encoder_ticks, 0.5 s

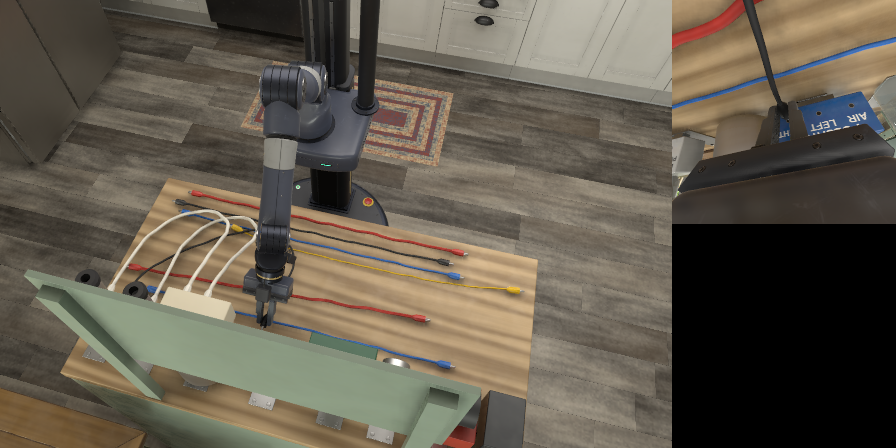R joints -9 54 68 -12 26 18, 722 85 55, 54 -1 -84, 0 100 -1, 15. Torso joints 578. Base. Camera 1176 400 1288, -52 -15 -84, -26 97 -1
1945,2668,2820,1911,2340,2256,15,578,0,0,2048

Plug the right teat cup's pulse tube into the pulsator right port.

1949,2697,2763,1926,2367,2237,0,578,0,0,2048
